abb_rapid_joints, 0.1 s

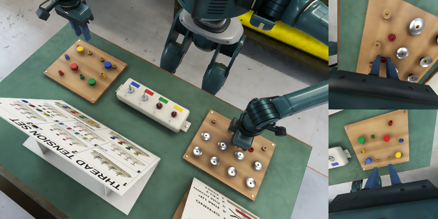R joints 122 63 -113 113 -75 90 -133, 404 -292 149, 0 0 -100, 1 -100 0, 30. L joints 111 66 -124 111 -87 74 -41, 410 324 24, -1 0 -100, 99 11 -1, 17. Torso joints 360. Base. Camera 734 225 706, -38 -21 -90, -53 85 3
T_ROB_R: MoveAbsJ [121.9,63.5,-112.7,113.3,-75.0,90.4,-133.5], vmax, fine, tool0;
T_ROB_R: g_MoveTo 29.7;
T_ROB_L: MoveAbsJ [111.2,65.8,-123.8,111.4,-86.6,74.0,-41.1], vmax, fine, tool0;
T_ROB_L: g_MoveTo 16.5;
Set_torso [359.6];
Set_base [0.0,0.0,0.0];

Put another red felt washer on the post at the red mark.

T_ROB_L: MoveAbsJ [111.9,66.0,-123.4,111.5,-86.1,74.8,-41.2], vmax, fine, tool0;
T_ROB_L: g_MoveTo 9.5;
Set_base [-0.2,-0.1,0.0];
